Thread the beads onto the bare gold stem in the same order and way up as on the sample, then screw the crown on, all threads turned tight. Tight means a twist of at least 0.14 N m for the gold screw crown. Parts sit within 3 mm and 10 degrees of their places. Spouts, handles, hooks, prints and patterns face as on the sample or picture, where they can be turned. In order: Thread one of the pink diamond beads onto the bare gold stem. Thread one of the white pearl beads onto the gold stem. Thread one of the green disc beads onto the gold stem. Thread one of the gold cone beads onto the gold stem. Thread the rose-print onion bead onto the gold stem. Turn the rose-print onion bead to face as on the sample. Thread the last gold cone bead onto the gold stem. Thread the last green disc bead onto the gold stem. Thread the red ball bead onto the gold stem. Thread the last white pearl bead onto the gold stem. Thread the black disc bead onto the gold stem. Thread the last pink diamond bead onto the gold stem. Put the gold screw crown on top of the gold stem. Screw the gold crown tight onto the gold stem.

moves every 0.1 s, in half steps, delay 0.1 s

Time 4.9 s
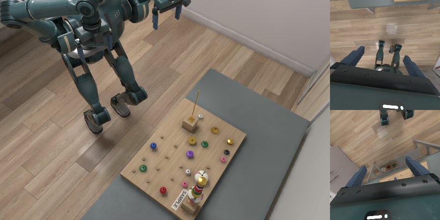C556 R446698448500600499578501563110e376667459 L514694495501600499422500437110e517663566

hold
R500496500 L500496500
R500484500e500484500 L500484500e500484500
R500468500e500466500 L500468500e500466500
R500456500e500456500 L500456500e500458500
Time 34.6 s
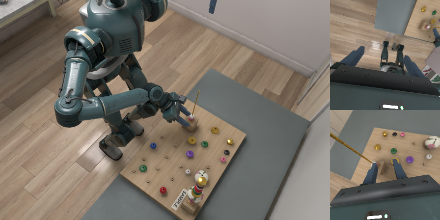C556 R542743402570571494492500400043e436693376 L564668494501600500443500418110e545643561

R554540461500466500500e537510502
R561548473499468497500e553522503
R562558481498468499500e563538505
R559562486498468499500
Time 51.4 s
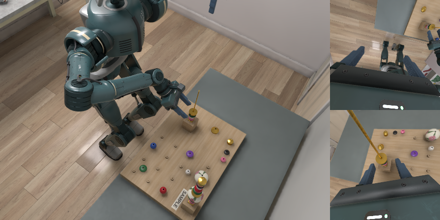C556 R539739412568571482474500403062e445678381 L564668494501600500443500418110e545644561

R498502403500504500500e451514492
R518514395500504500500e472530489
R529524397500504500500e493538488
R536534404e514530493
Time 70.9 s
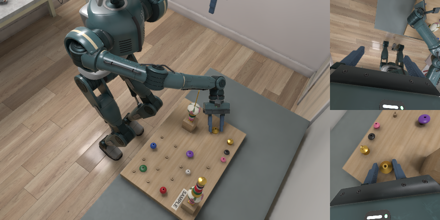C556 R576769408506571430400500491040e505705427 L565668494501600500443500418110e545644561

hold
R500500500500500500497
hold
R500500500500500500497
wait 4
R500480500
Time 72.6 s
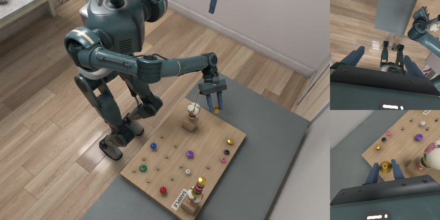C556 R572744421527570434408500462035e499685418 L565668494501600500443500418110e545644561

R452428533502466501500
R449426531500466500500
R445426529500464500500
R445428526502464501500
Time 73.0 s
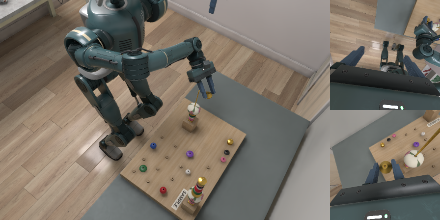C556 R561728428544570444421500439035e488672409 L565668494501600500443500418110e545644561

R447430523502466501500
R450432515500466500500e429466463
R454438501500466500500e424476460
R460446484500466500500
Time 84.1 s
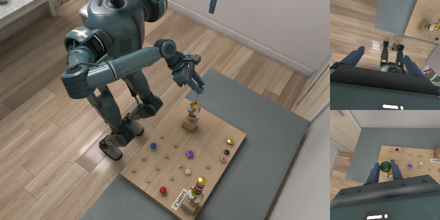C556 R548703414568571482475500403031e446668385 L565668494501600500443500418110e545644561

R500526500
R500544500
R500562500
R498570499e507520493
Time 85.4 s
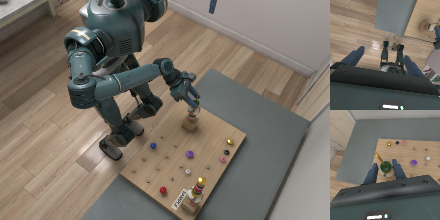C556 R548725414568571482474500403041e449676382 L565668494501600500443500418110e545644561

R457482508500500500497
R444486490
R443502467e428514486
R456522440e426526485
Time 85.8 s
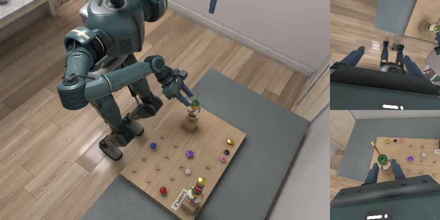C556 R539722413569570482474500403038e441676381 L564668494501600500443500418110e545644561

R470538421
R479546412
R480546410
R480544410
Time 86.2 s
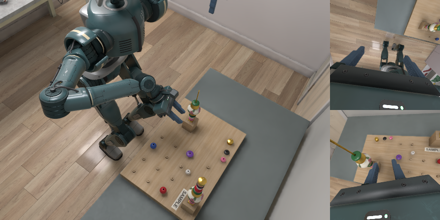C556 R532731396568571482474500403038e427684378 L565668494501600500443500418110e545644561

R480546410e455532499
R480546410e463524502
R480546410e470524502
R479544412e477520502
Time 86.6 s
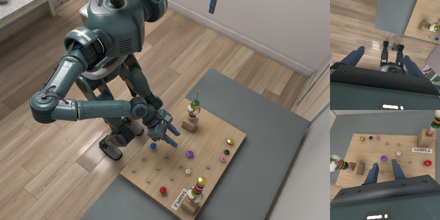C556 R528741376568571482475500403038e417692378 L565668494501600500443500418110e545644561

R479544412e484514502
R479544412
R480544410
R480544410
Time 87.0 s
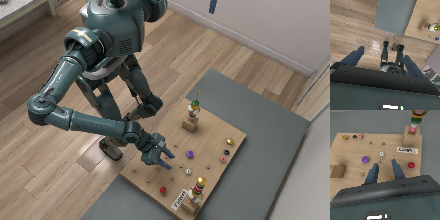C556 R523750356568571482475500403038e413696378 L565668494501600500443500418110e545644561

R480542413
R483534431
R487524451
R493512474
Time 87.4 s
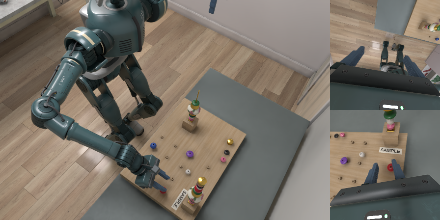C556 R519759340568571483475501403038e415699377 L565668494501600500443500418110e545644561

R498504492
hold
hold
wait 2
R500520500
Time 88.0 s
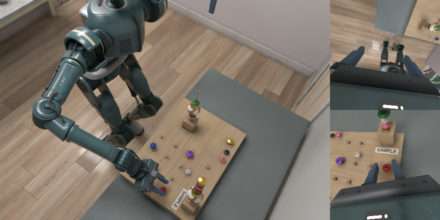C556 R519760337568571482475500403038e415700377 L565668494501600500443500418110e545644561

R500538500
R501536498
R500524500
R500512500
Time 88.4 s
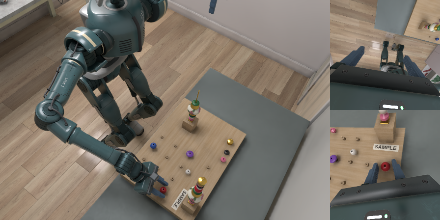C556 R519766337568571482475500403038e417702377 L565668494501600500443500418110e545644561

hold
hold
R500500500498500499497
hold
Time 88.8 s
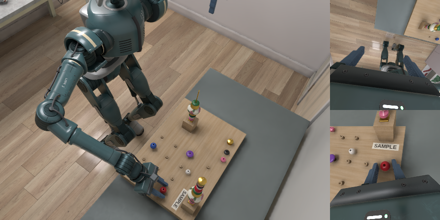C556 R519767337568571482475500403037e417702376 L565668494501600500443500418110e545644561

R500500500500500500497
hold
R500498500500500500497
hold
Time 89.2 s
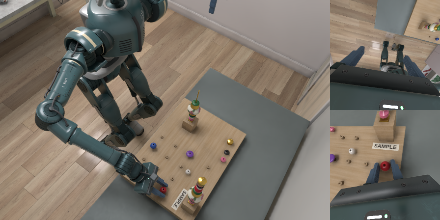C556 R519767337569571482475500403029e417702377 L565668494501600500443500418110e545644561

R500500500500500500497
hold
R500500500500500500497
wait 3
R500480500
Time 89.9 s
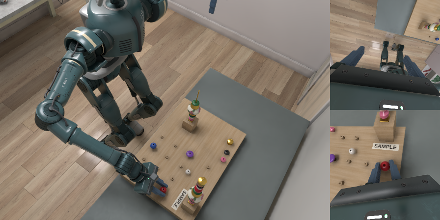C556 R519767337569571482475500403026e417702377 L565668494501600500443500418110e545644561

R502456504
R506440520e488474504
R511436541
R517434559
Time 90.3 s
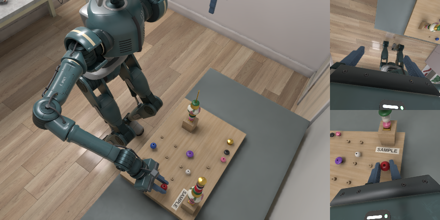C556 R519759339569571482475500403026e415699377 L564668494501600500443500418110e545644561

R518438571
R520438575
R522438576
R522438576
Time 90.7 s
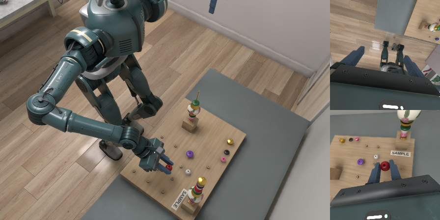C556 R523745354568570481474499403026e413695378 L564668494501600500443500418110e545644561

R520438575
R520438575e516470501
R522438576e521464501
R522440576502498501500e525464502
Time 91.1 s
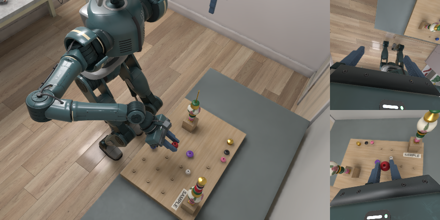C556 R527731370569570481474499403026e415690378 L564668494501600500443500418110e545644561

R520440575e531462504
R520438575
R520438575
R522438576
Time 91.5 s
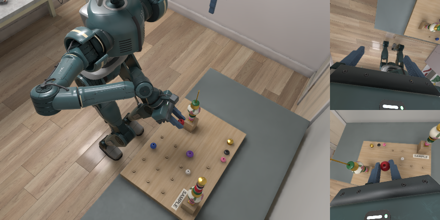C556 R532718387568571482475500403026e421681379 L564668494501600500443500418110e545644561

R524440577
R525446579e548446522
R528454578e550446526
R526472567e547458523
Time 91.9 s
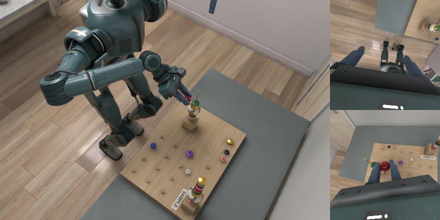C556 R537705404568571482475500403026e431671382 L565668494501600500443500418110e545644561

R522488550
R514496526
R506500509
hold
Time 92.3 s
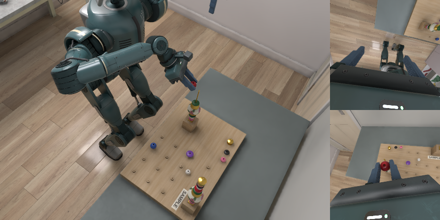C556 R541701415568571482475499403026e439664386 L565668494501600500443500418110e545644561

hold
hold
R517502497
R532504492
R533508493
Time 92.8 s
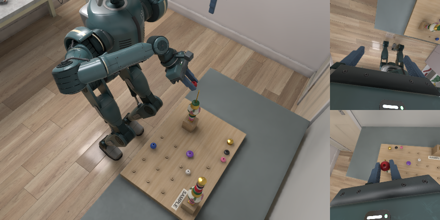C556 R543701415568571482475500403026e441664386 L564668494501600500443500418110e545644561

R523512494
R512512496
R504516498
R500528500
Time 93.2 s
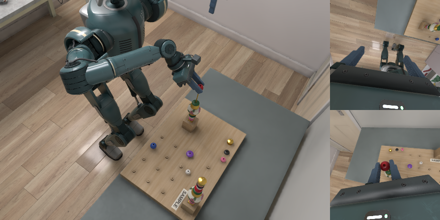C556 R548703414568571482475500403026e445665387 L565668494501600500443500418110e545644561

R500544500
R498562499e507518493
R498576499e508520491
R500562500
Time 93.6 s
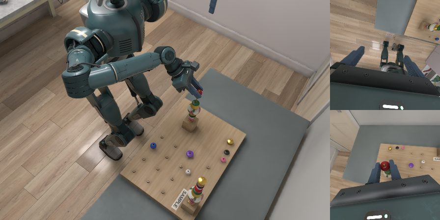C556 R548713414568571482475500403026e446668385 L565668494501600500443500418110e545644561

R499540502500500500511
R499518502
hold
hold
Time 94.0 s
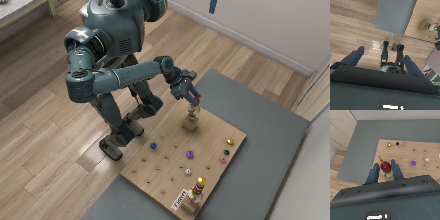C556 R548722414569571482475500403037e448671384 L565668494501600500443500418110e545644561

hold
hold
R478488505
R455482507500500500497
R453498488
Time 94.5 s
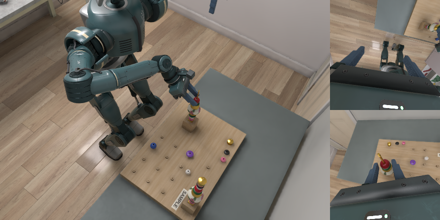C556 R545721414569571482475500403036e446671384 L565668494501600500443500418110e545644561

R464522460
R485546435e459534483
R501562422e472538484
R509566417e481540485
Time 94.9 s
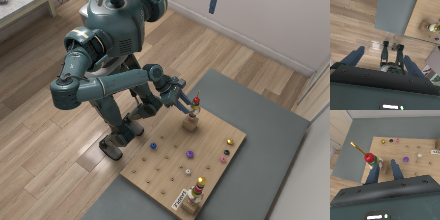C556 R539727404569571482475500403034e436676380 L564668494501600500443500418110e545644561

R510566416e487540487
R510566416e490536489
R509566417e494532491
R507564416e502530494
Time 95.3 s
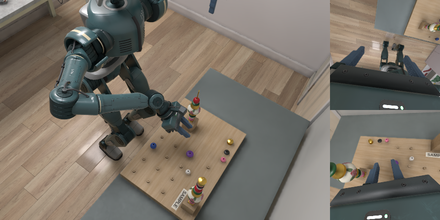C556 R541742386568571482475500403034e433684378 L564668494501600500443500418110e545644561

R508562414e506528494
R508562414e509534494
R509558417e513538494
R507546431
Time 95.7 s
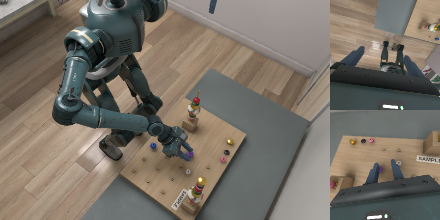C556 R543756367568571483475500403034e434691376 L564668494501600500443500418110e545644561

R505534448498502499500
R501518472
R501506491
hold
